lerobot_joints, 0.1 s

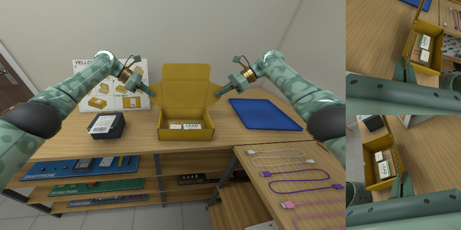R joints 100 27 -58 37 145 -109 -34, 702 -208 162, 11 74 -66, 99 -15 0, 2. L joints 101 19 -63 42 140 -97 -31, 704 98 163, 10 -74 -66, -99 -13 0, 2. Torso joints 215. Base. Head 0 37. Camera 209 0 412, 80 0 -60, 0 -100 0
{"right_j1.pos": 100.3, "right_j2.pos": 27.4, "right_j3.pos": -58.2, "right_j4.pos": 37.4, "right_j5.pos": 144.9, "right_j6.pos": -109.1, "right_j7.pos": -34.2, "right_grip.pos": 2, "left_j1.pos": 100.6, "left_j2.pos": 19.2, "left_j3.pos": -62.6, "left_j4.pos": 42.3, "left_j5.pos": 140.0, "left_j6.pos": -97.3, "left_j7.pos": -30.9, "left_grip.pos": 2, "t1.pos": 214.8, "forward.pos": 0.0, "left.pos": 0.0, "turn_left.pos": 0.0, "pan.pos": 0.1, "tilt.pos": 37.2}

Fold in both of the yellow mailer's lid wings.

{"right_j1.pos": 97.5, "right_j2.pos": 32.9, "right_j3.pos": -58.5, "right_j4.pos": 50.0, "right_j5.pos": 141.2, "right_j6.pos": -101.2, "right_j7.pos": -28.8, "right_grip.pos": 0, "left_j1.pos": 99.1, "left_j2.pos": 23.8, "left_j3.pos": -63.7, "left_j4.pos": 52.9, "left_j5.pos": 135.8, "left_j6.pos": -90.4, "left_j7.pos": -25.0, "left_grip.pos": 0, "t1.pos": 214.8, "forward.pos": 0.0, "left.pos": 0.0, "turn_left.pos": 0.0, "pan.pos": 0.0, "tilt.pos": 37.2}
